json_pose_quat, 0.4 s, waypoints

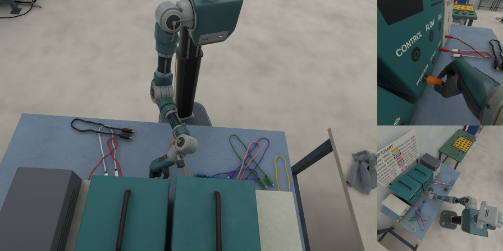R 575 -361 62, 53 -20 -83, -36 -93 -1, 6, tips 14 32 124, 15 62 125, 6 45 63, -10 43 56, -22 42 51. Base. Camera 869 -408 1108, -44 22 -87, 31 95 8
{"arm": {"position": [0.575, -0.361, 0.062], "rotation": [0.051, 0.939, -0.177, 0.289], "gripper": 0.006, "thumb": [0.014, 0.032, 0.124], "index": [0.015, 0.062, 0.125], "middle": [0.006, 0.045, 0.063], "ring": [-0.010, 0.043, 0.056], "little": [-0.022, 0.042, 0.051]}, "base": [0.000, 0.000, 0.000]}

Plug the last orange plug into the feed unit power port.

{"arm": {"position": [0.579, -0.362, 0.063], "rotation": [0.051, 0.939, -0.176, 0.289], "gripper": 0.000, "thumb": [0.018, 0.065, 0.109], "index": [0.022, 0.028, 0.108]}}
